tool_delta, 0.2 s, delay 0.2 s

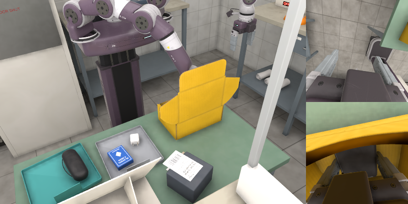R 116 744 840, 0 100 0, -89 0 -46, 94. L 390 529 1098, 0 100 0, -89 0 -46, 94. Base. Camera 1579, -4 61 79, 100 7 0

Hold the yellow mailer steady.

R501500465500500500501 L501500500 B500500500
